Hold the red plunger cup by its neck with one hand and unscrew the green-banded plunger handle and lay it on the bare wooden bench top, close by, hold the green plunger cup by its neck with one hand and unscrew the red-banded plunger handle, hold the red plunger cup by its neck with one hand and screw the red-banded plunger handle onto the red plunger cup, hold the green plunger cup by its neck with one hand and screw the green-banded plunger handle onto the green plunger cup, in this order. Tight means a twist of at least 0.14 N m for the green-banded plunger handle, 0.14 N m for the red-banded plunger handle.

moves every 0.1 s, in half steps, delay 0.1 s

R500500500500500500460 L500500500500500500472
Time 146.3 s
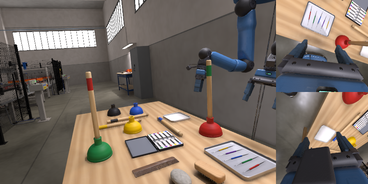C509 R591548498475597494451482415094e680515520 L614548402456589493454485587094e716515419

R502484494491516499460 L499488502497500505500
R501462484476538496460 L498472503494500513500
R503440473461560490500 L498452503488500521500
R505420465447576486460 L497436505481500528500
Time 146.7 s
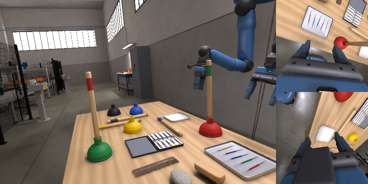C509 R591543495475596487435473429076e679515519 L614543402450586489455485588069e718515420

R505410460440580479474 L496426507478502533500
R506406458436580469500 L494424508474504535500
R506400456434576463500 L496424507472504534500
R506396456431570456500 L494424506472504532500
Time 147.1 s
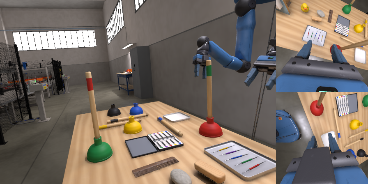C509 R592522487476588459405471494043e673515519 L613527404431568477460490591066e728515420

R506394456431564449500 L494432506475504527500
R507390454433558443500 L497446505478504522500
R507388454434552437500 L499466504487502513500
R507388457436546430500
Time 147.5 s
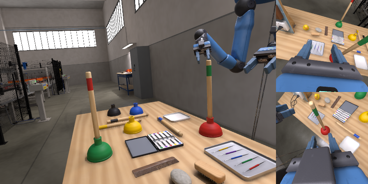C509 R594496476480564426416528546043e662514519 L612513405419549468463500593066e734514419

R507398461444538433500 L500498500499500502500
R505414467455528441500
R504440476470518458500 L500500500
R501472488486508481500
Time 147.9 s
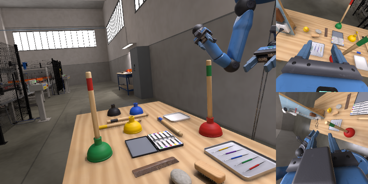C509 R595478469485546412446571546043e656513520 L612513405418548468463500593066e734514419

hold
hold
hold
B499498499
B496490494
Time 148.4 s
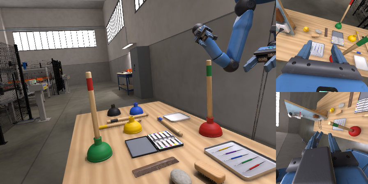C509 R595476468485543411450575544043e655512520 L612513405418548468463500593066e734514419

R501500503 B492481488
B488472484
B485466481
B483463479
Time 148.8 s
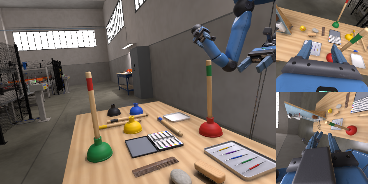C509 R595477479482544412452574546043e657512530 L610513415417548471466500594066e733514426

B483465479
B486469481
B489476485
B493485490
